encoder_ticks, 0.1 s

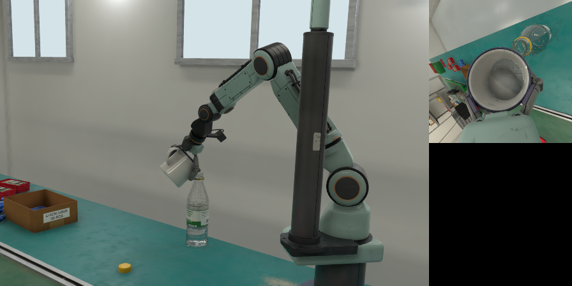R joints -63 31 -38 100 -19 17 -88, 409 295 233, 48 31 -82, -58 -60 -56, 80. Camera -770 408 498, 97 -17 -16, -17 -99 3
1335,2399,1612,3187,1836,2245,1049,80

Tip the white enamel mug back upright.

1333,2401,1613,3180,1837,2252,1049,48
